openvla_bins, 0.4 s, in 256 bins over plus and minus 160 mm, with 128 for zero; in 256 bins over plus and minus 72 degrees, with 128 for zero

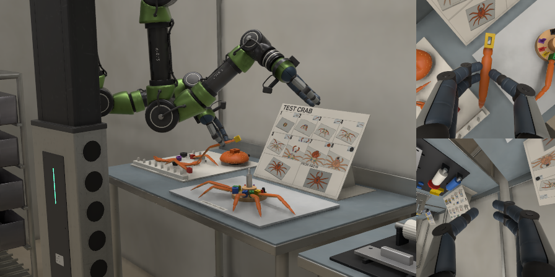R 300 -110 1690, 72 69 7, 2 -12 99, 25, tips 0 -21 145, 12 20 147, -12 21 147. L 52 12 2144, 52 84 16, -16 28 -95, 11, tips 0 14 144, 12 -14 146, -12 -14 147. Base. Camera 1436, -2 -98 -18

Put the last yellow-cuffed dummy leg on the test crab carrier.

128 128 128 128 128 128 50 128 128 128 128 128 128 128 128 128 138 155 59 138 160 164 0 128 128 128 128 128 128 128 128 128 128 128 128
